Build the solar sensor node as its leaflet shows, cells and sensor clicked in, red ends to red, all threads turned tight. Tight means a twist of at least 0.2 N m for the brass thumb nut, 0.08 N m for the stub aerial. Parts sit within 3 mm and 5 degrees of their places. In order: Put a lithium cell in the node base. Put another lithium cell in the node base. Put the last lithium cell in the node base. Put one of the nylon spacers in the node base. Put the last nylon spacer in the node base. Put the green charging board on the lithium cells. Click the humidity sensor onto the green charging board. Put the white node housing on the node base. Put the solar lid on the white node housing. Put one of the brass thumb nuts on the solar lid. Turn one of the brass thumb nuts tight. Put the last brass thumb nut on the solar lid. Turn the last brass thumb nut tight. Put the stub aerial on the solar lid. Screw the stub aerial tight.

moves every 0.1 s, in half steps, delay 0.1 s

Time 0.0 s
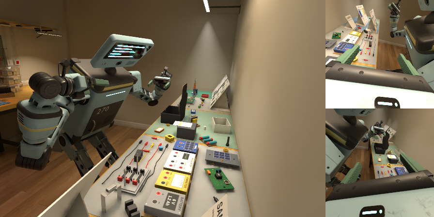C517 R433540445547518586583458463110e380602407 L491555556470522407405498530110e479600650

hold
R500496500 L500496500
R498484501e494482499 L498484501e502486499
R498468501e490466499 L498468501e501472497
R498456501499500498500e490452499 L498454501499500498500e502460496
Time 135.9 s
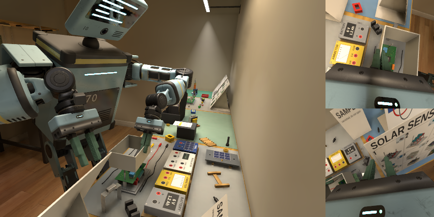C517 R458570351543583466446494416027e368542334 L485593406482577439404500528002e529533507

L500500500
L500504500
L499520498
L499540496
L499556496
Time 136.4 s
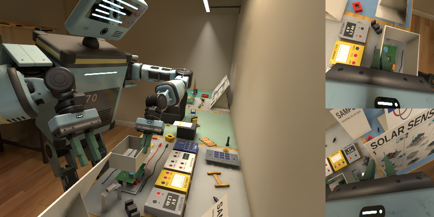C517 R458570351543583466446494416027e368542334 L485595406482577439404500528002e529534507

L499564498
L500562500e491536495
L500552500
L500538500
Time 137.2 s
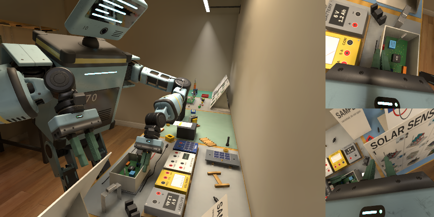C517 R458570351543583466446494416027e368542335 L485615406482577439404500528002e527547505

L500508500
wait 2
L500506500
L500504500502500499511
hold
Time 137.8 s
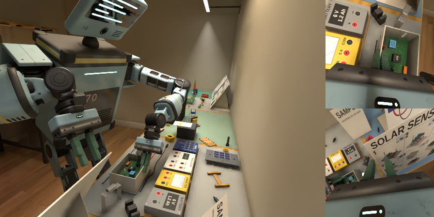C517 R458570351543583466446494416027e368542335 L485615406482577438404500528002e527547505

hold
L500498500
hold
hold
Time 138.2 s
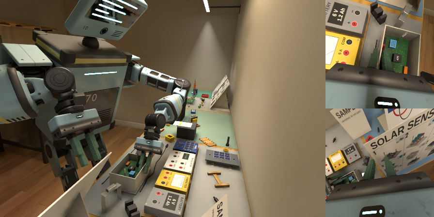C517 R458570351543583466446494416027e368542335 L485615406482577439404500528013e527547505

hold
L500482500
L503462501500500500540e507470502
L508444503501504497540e510450505
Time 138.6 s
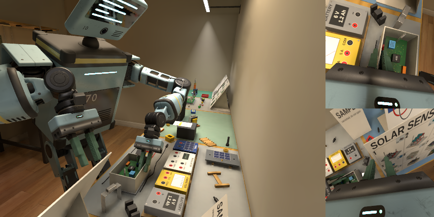C517 R458570351543583466446494416027e368542335 L485613406482577439404500528013e527547505

L519440510502508493540e512438508
L540452521506516487540e513432516
L559474530508524482540e511434522
L572484534508528477540
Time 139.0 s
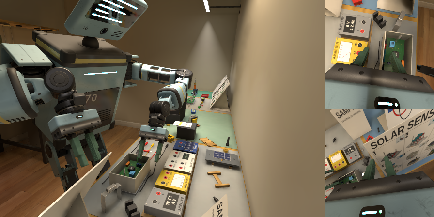C517 R458570351543583466446494416027e368542335 L491602409483580443407506537068e529534507

L572488536508528477535
L570490537511530479500
L570492537511530479500
L570494537510532481500
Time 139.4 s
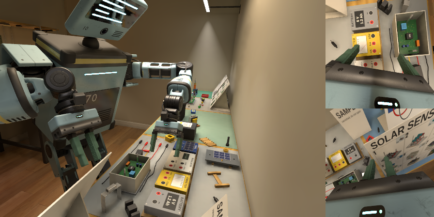C517 R458570351543583466446494416027e368542334 L507599417485586452419517556110e530524513

L572498536510532483500
L572498536510532483500e500492517
L572500536510532483500e500494515
L570502537510532483500e500498511
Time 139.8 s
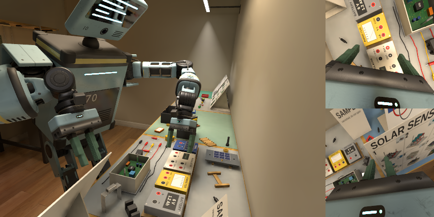C517 R458570351543583466446494416027e368542334 L522599425486591462437522575110e531523518

L570504537511532485500e500502506
L572502536511534485500e500500504
L572500536511534485500
L572502536510532483500
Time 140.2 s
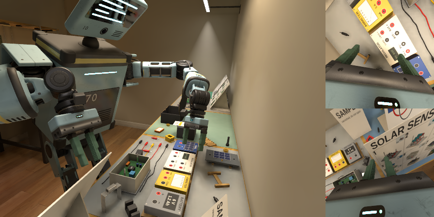C517 R458570351543583466446494416027e368542335 L538599433489596473460521589110e531523520

L572506536511532485500
L572506536512532487500
L572508536510534487500
L572512536510534487500
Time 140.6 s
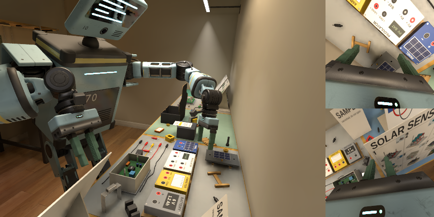C517 R458570351543583466446494416027e368542335 L554600441493598483485516598110e531524520

L570516537513534489500
L570518535513534490500
L569522533514534492500
L564530533512530493500
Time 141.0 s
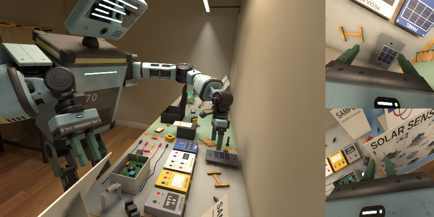C517 R458570351543583466446494416027e368542335 L569603449497600493511507599110e531527516

L556536527510526494500
L535538518507518495500
L516534507503508497500
L505520502501502497500
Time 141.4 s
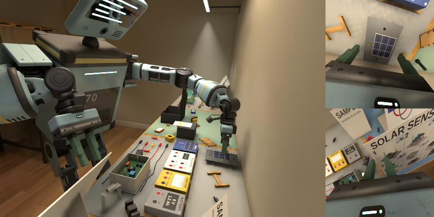C517 R458570351543583466446494416027e368542335 L579611454500600500527500596110e530533509

L500508500
hold
hold
L500518500
L501536497
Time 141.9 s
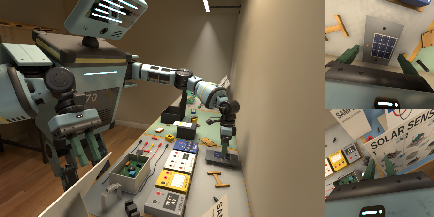C517 R458570351543583466446494416027e368542335 L579613454501600501528499596110e529534508

L499544498
L499536498
L500530500
L500524500
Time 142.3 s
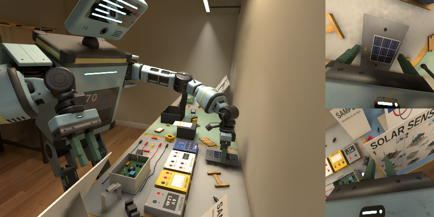C517 R458570351543583466446494416027e368542335 L579621453501600500528499596110e528539506

hold
hold
hold
L501500502500500500460
